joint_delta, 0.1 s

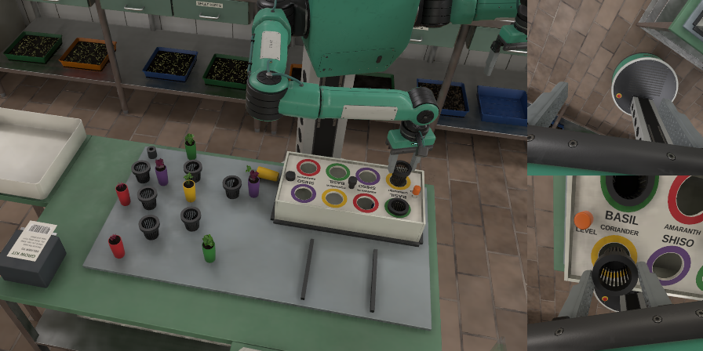R joints 93 16 -94 98 -87 87 82, 532 23 146, 0 -1 -100, 0 -100 1, 52. L joints 109 71 -77 126 -66 111 -119, 398 332 338, 0 0 -100, 0 -100 0, 110. Torso joints 658. Base. Camera 1403 -512 1110, -68 12 -73, 17 99 1

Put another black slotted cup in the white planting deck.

R487499490498485488500497 B500500500
